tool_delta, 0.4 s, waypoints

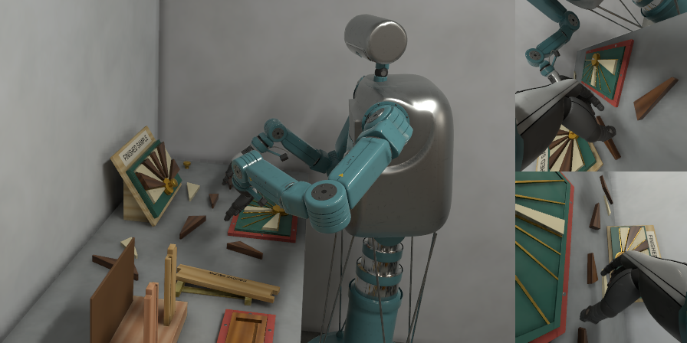R -27 695 1852, -27 91 32, -77 0 -64, 54, tips 15 0 124, 15 93 125, 6 43 74. L -23 666 1492, -46 88 13, -42 -9 -90, 24, tips 15 -20 124, 15 -73 125, 7 -44 74. Base. Camera 1529, 2 34 94, 100 -7 0

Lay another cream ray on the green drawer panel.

R433548531524491546499t500500500i500500500m500500501 L500500500500500500499t500500500i500501500m500500500 B500500500
